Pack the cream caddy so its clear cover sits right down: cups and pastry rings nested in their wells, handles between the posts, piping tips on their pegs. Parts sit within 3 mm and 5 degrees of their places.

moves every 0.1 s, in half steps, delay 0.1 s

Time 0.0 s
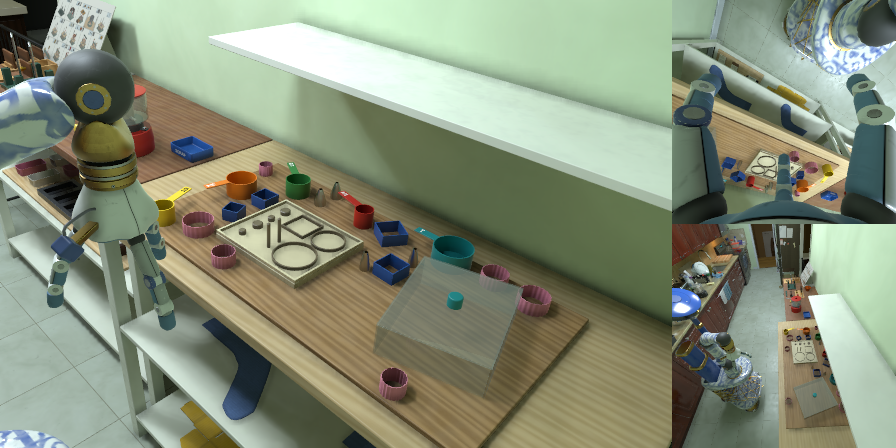C531 R442611391500600500425500566142t500418647i571541647m429541647e376590371

hold
R500496500
R500488500e500488500
R500476500e500476500
R500466500e498464499
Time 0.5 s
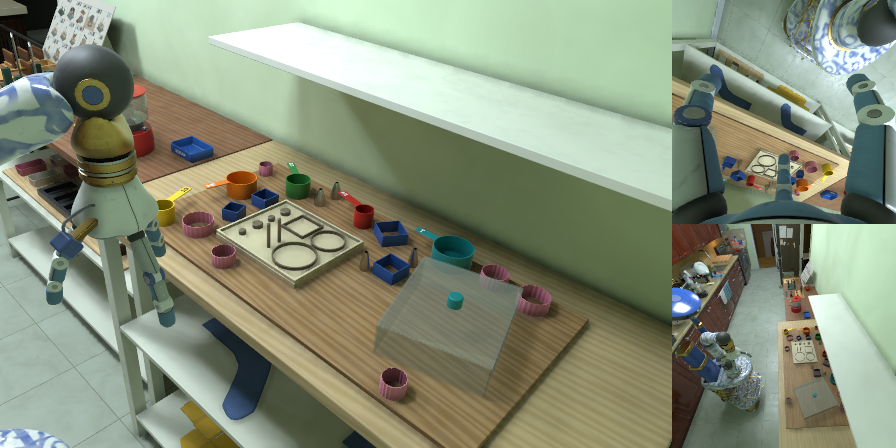C531 R442608391500600500425500566142t500418647i571541647m429541647e376588371

R500456500e502458501
R500446500e505456503
R501450498e503456502
R500454500e502456501
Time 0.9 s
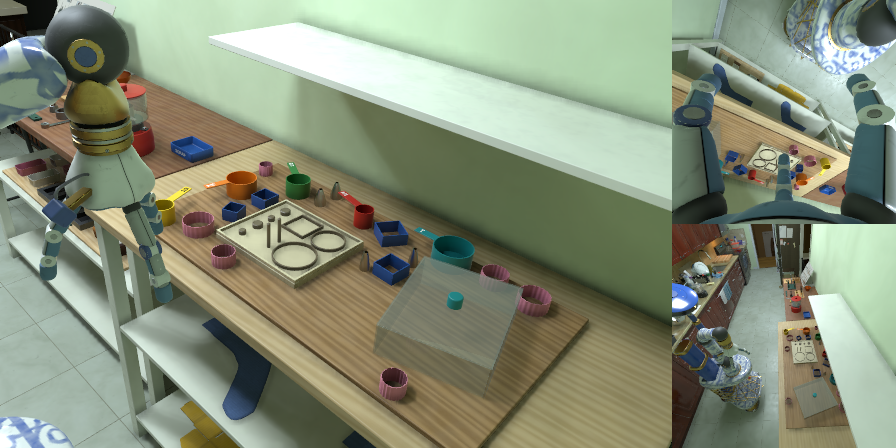C531 R442598391500600500425500566142t500418647i571541647m429541647e377579371

R500456500e500456500
R500454500e500456500
R500454500e500456500
R500458500e498456499
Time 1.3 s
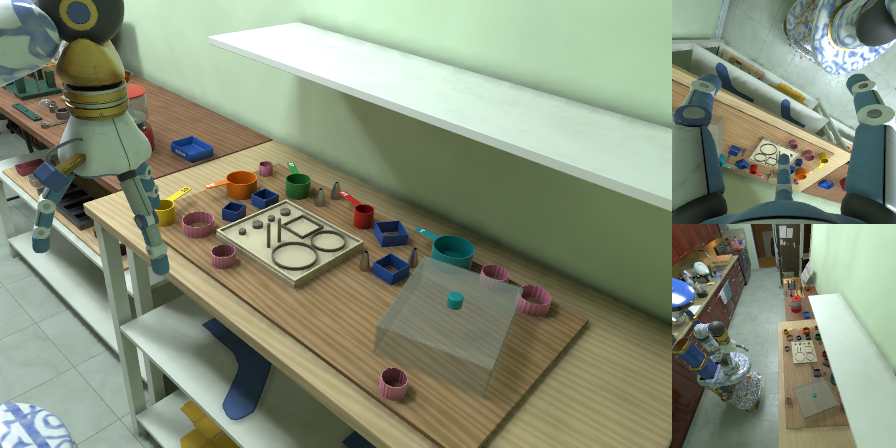C531 R442589391500600500425500566142t500418647i571541647m429541647e377569371

R500460500e498456499
R500456500e500456500
R500456500e500456500
R500458500e500456500
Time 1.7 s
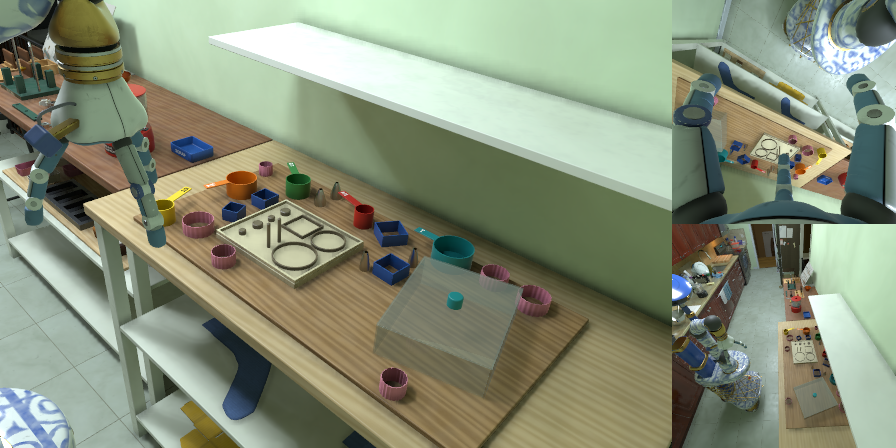C531 R442579391500600500425500566142t500418647i571541647m429541647e377560371

R500456500e500456500
R500454500e500456500
R500456500e500456500
R500458500e500456500
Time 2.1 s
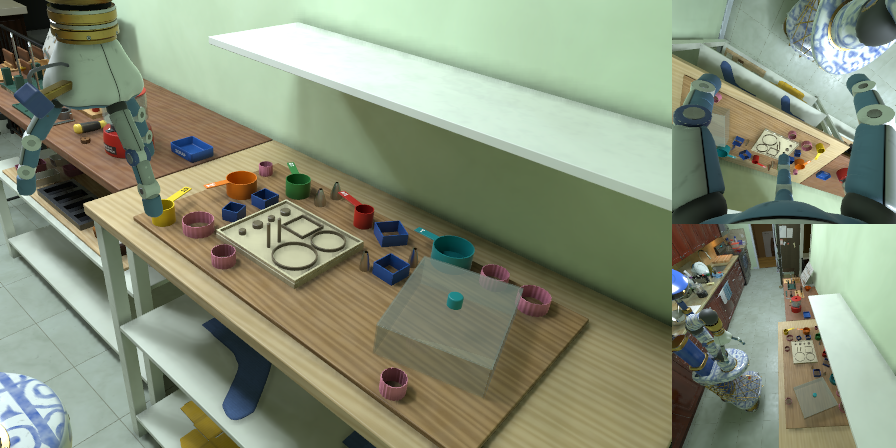C531 R442571391500600500425500566142t500418647i571541647m429541647e376551371

R500460500e498456499
R500466500e495456497
R500476500e495466497
Re497484498
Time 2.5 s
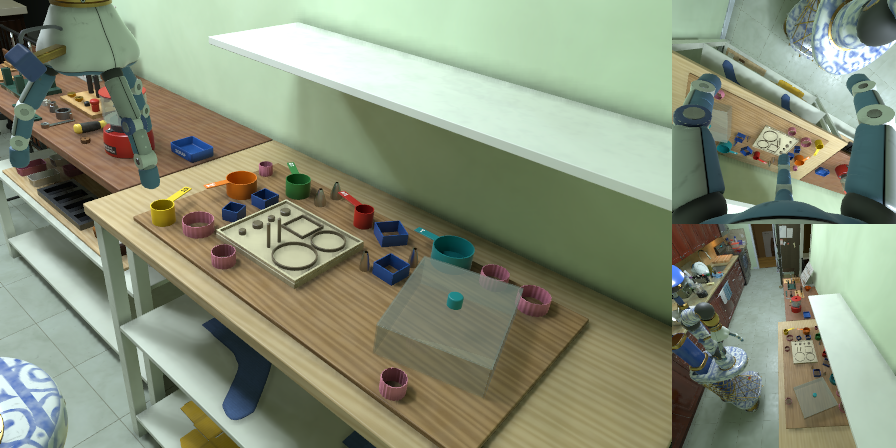C531 R442564391500600500425500566142t500418647i571541647m429541647e376543371

hold
hold
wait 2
B501501500
B506503500
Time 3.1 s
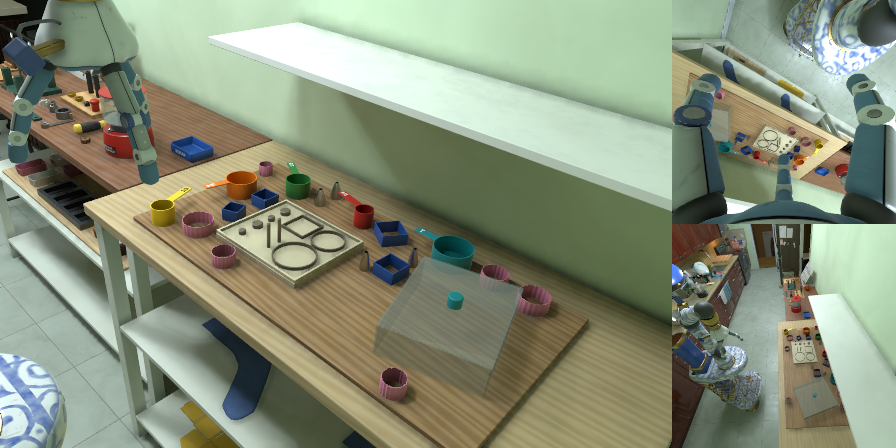C531 R442563391500600500425500566142t500418647i571541647m429541647e376542371

B514506499
B522509499
B529512499
B535514498
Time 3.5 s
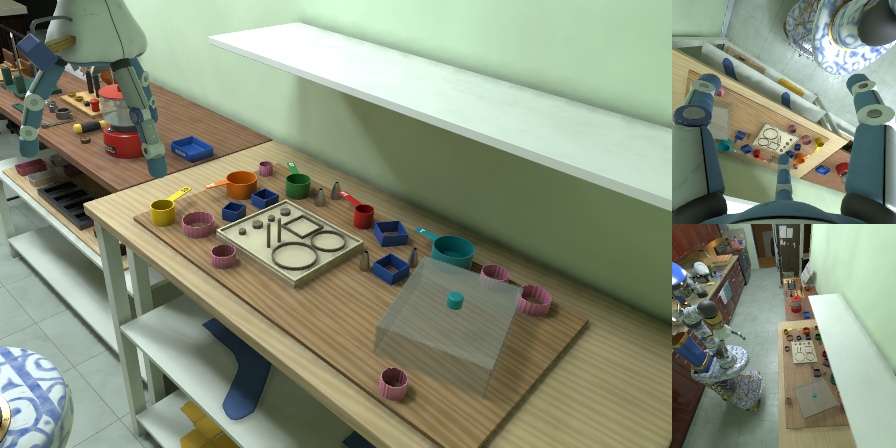C531 R445563399500600500425500566142t500418647i571541647m429541647e378542379

B540517498
B545519498
B548520498
B550521497
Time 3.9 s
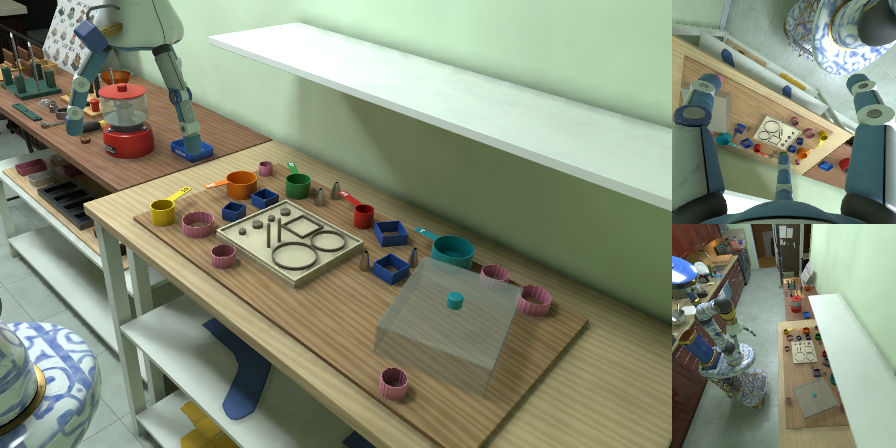C531 R452563417500600500425500567142t500418647i571541647m429541647e385542398

B550521498
B549521498
B547520498
B544518498
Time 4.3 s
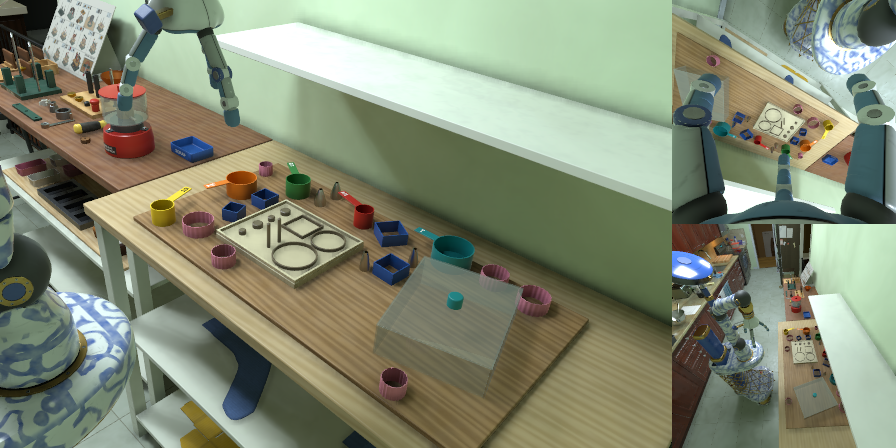C531 R459563438500600500426500567142t500418647i571541647m429541647e392542419

B539516498
B533514498
B527512498
B519508499
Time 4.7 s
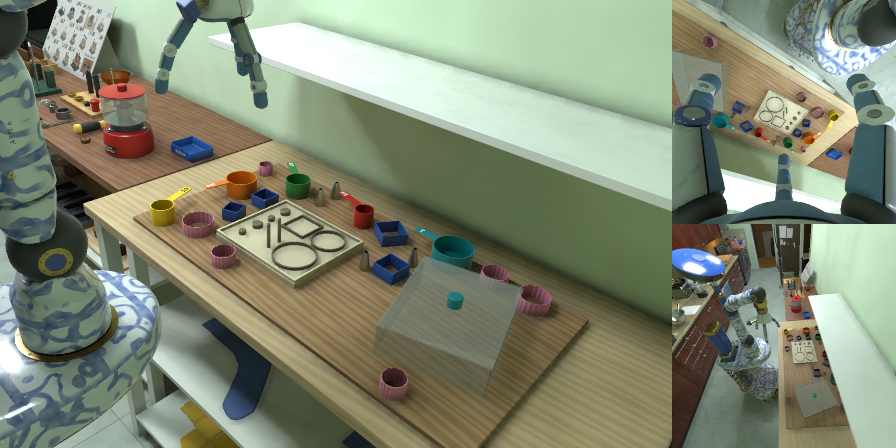C531 R464563451500600500426500567142t500418647i571541647m429541647e397542433

B512505500
hold
hold
hold
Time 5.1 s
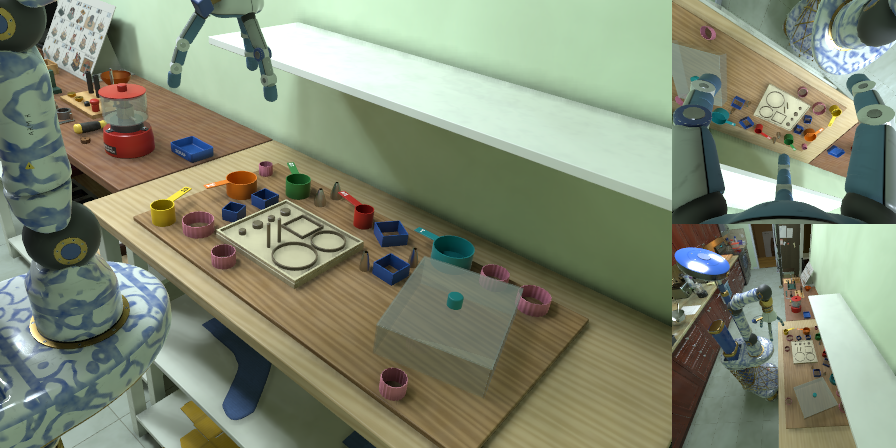C531 R466563455500600500426500567142t500418647i571541647m429541647e399542437

hold
hold
R504506509t500504500i497498500m503498500
R506516520500502500500t500509500i492495500m508495500
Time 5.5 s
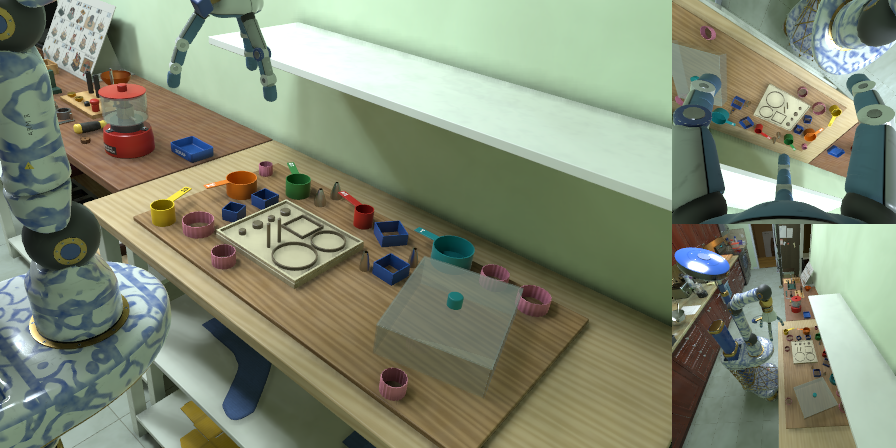C531 R466563455500600500426500568142t500418647i571541647m429541647e399542437

R510532541499504502500t500512500i490494500m510494500
R509546557498508503500t500510500i491495500m509495500
R507560572497516505500t500507500i491495500m509495500
R505570580497522505500t500505500i491495500m509495500
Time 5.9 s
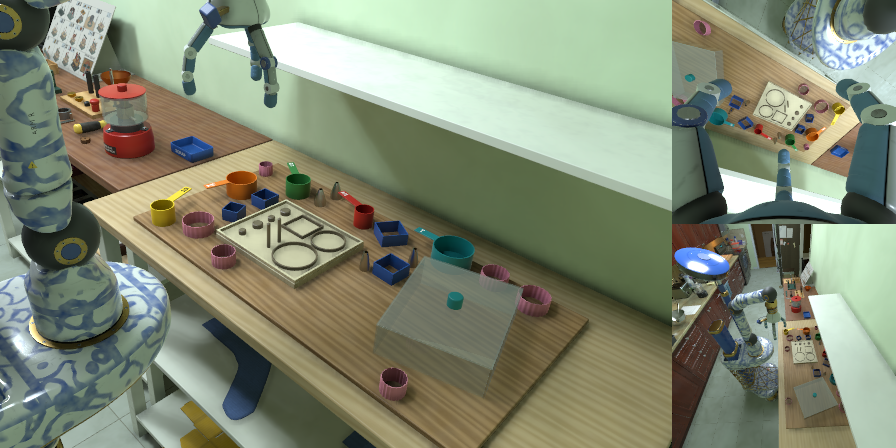C531 R468571464499600499429500571120t500432647i559534647m441534647e400542439

R500576580498526503500t500505500i491495500m509495500
R493578576499528502500t500506500i491495500m509495500
R487580574499532502500t500507500i491495500m509495500
R484582572499534502500t500508500i491495500m509495500
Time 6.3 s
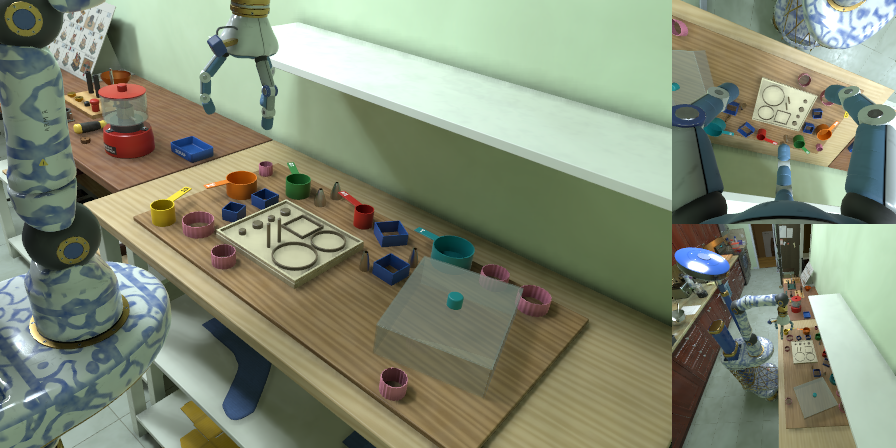C531 R467589483495600497447500585096t500440647i547527647m453527647e403542442

R482582571500536500500t500508500i490494500m510494500
R480582567501536498500t500508500i490494500m510494500
R478582566501536498500t500508500i496497500m504498500
R476584565500536496500t500508500i496498500m504498500
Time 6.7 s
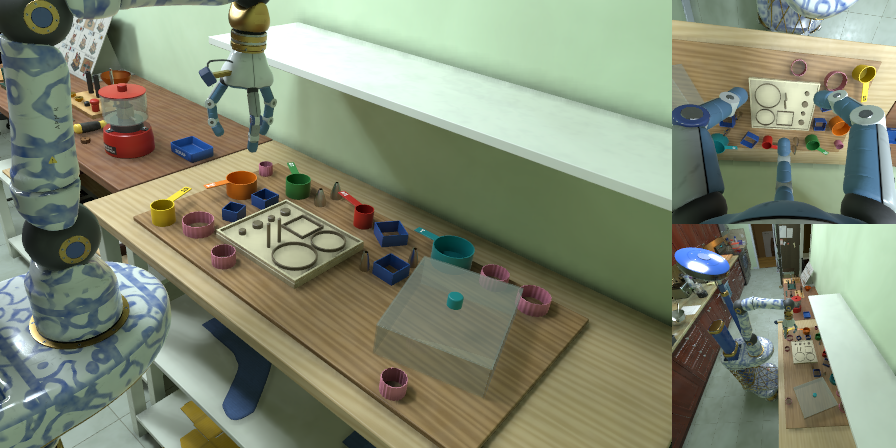C531 R463605496495600497467501594075t500449647i537521647m463521647e405543446

R475584567500538496500t500506500i499499500m501499500
R475584567502538497500t500507499i488493497m512493497
R476584565502536497500t500502499i499500499m501499499
R476584565502534497500t500504499i497499499m503499499
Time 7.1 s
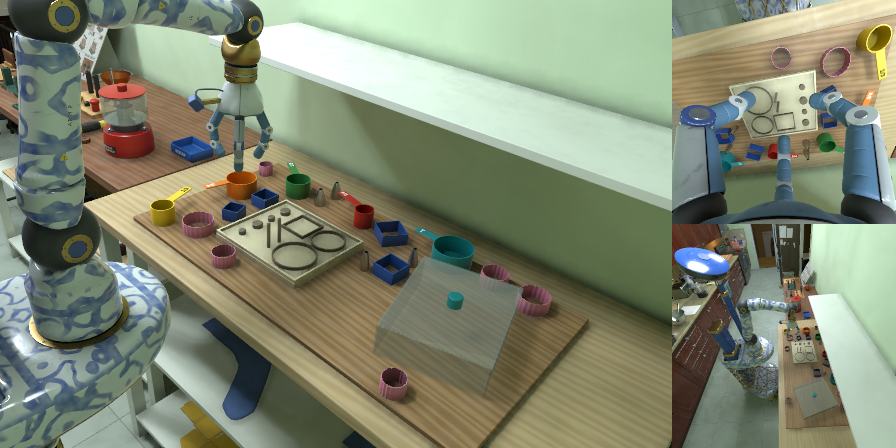C531 R458625511497600498497502600058t500458646i530517646m470517646e409544452

R476584565502532497500t500502500i505503501m495503501
R478584566502532497500m497502501
R480584567502530497500
R481584566502526497500
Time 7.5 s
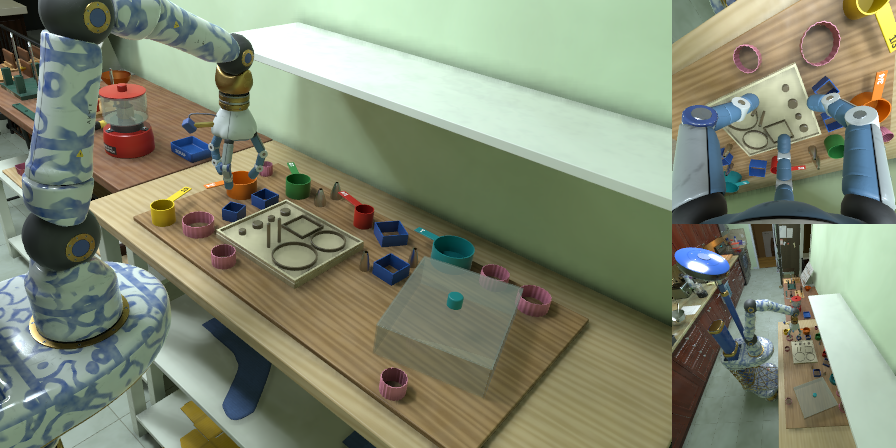C531 R454640523498600499517501599063t500460646i534520646m466520647e415547463

R479584565501522498500
R480580563501518498500
R484570556501514498500
R488556547503508499500
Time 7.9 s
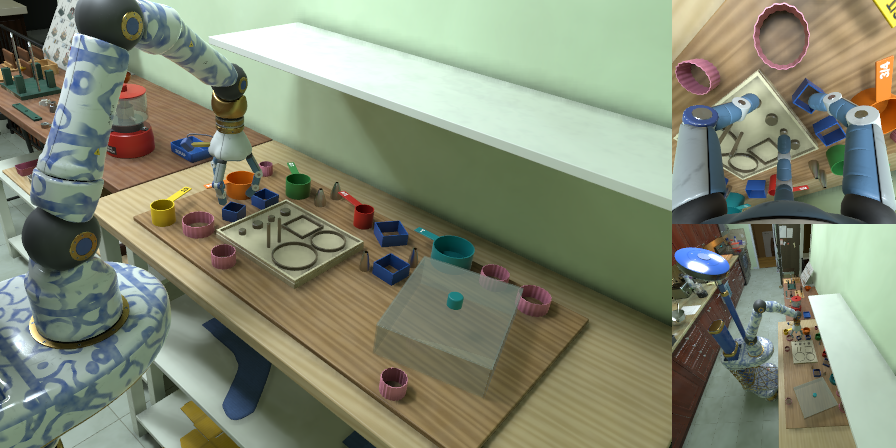C531 R449658537499600498532502595064t500460646i535520647m466520647e420553477

R493538531503504499500
R496524518
R498510508
hold
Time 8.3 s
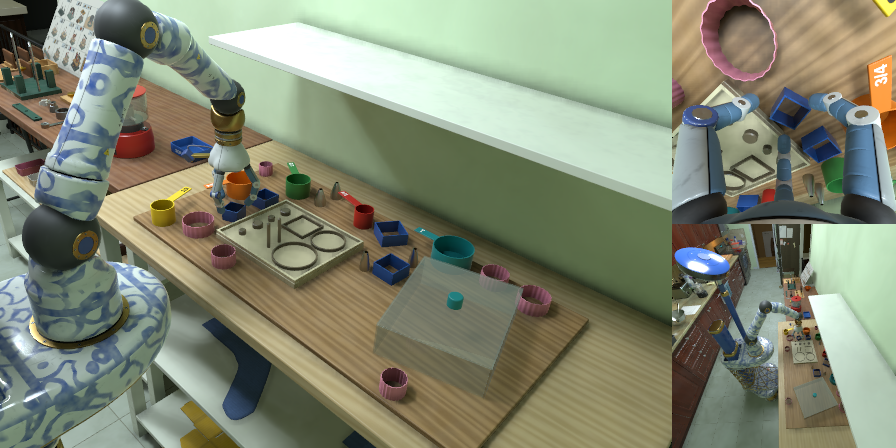C531 R448665543500600499535501594064t500460646i535520647m466520647e421556482

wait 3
R500500500
hold
hold
R505504503
R510508504
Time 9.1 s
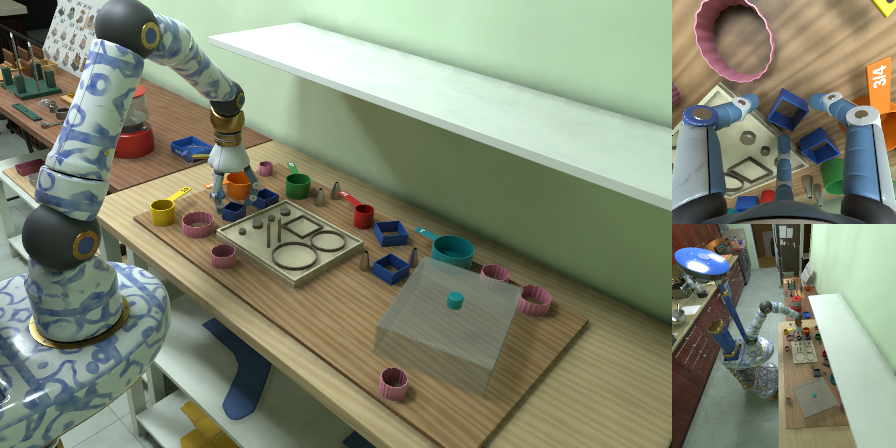C531 R448665543500600500535500594064t500460646i535520647m466520647e421557482

R510516504
R503522502
R502522501501500498500
R500516500
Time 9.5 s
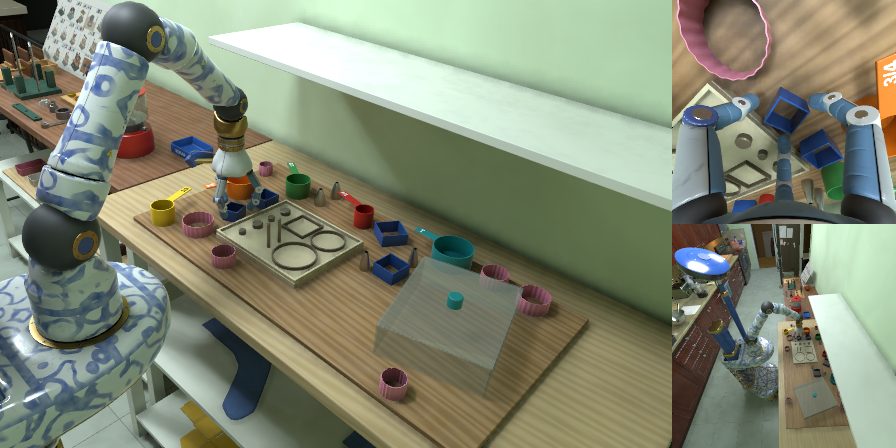C531 R449669544500600500535500594064t500460646i535520647m466520647e423558484

R500508500
hold
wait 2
Rt500505500i495497500m505497500
Rt500511500i490494500m510494500
